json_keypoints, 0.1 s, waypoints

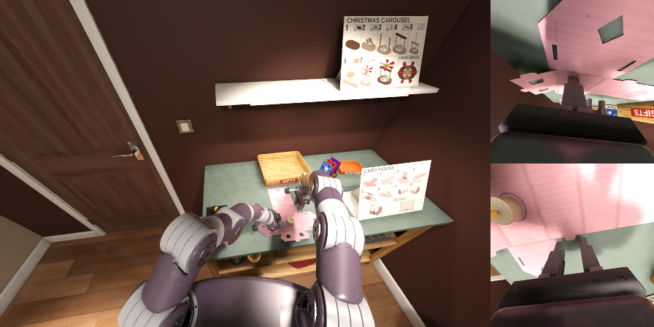R 564 -299 30, 0 -2 -100, 99 16 0, 32. L 448 -186 20, 12 -66 -74, 99 16 1, 0. Base. Camera 22 2 859, 73 2 -68, 2 -100 0
{"right": {"points": [564.3, -296.7, 150.5, 538.4, -302.7, 30.6, 590.0, -294.4, 30.4]}, "left": {"points": [433.6, -106.2, 108.6, 457.4, -184.0, 19.8, 437.7, -187.2, 19.6]}, "base": [0.0, 0.0, 0.000]}

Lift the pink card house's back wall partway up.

{"right": {"points": [563.6, -300.2, 131.8, 537.9, -306.2, 11.8, 589.5, -297.9, 11.8]}, "left": {"points": [430.1, -106.1, 95.5, 453.1, -182.2, 5.1, 433.4, -185.6, 5.1]}, "base": [0.1, -0.1, 0.000]}
